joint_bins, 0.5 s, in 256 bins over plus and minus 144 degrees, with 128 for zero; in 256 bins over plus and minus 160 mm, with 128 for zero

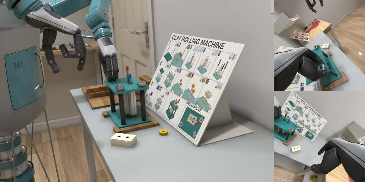R joints 63 66 -20 128 77 -96 33, 448 -303 263, 0 0 -100, 97 26 0, 24, tips 15 19 125, 15 74 125, 6 43 74. L joints 127 31 -121 122 72 -37 49, 444 37 149, 0 1 -100, -61 79 1, 19, tips 16 -30 124, 23 -64 125, 7 -64 125. Torso joints 250. Base. Camera 730 -923 393, -19 94 -29, 98 17 -8

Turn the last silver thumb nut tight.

128 128 128 128 128 128 128 66 128 128 128 128 128 128 128 128 128 112 131 145 115 160 116 65 11 128 128 128 128 128 128 128 128 128 128 128 128 128
